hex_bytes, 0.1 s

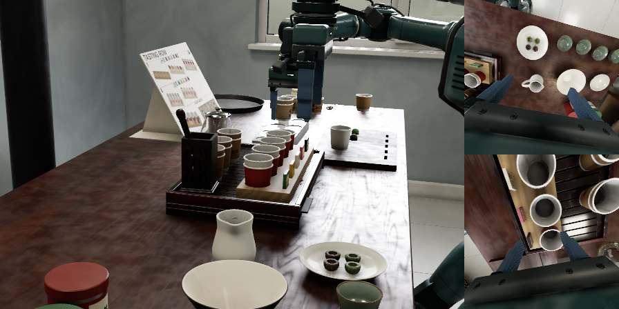R 153 317 1480, 0 100 0, -97 0 25, 73. L 124 175 911, 0 100 0, -26 0 -97, 110. Base. Camera 476, 1 27 96, 100 -2 0

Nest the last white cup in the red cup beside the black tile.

70179080D80080080055F800800800800800800000800800800
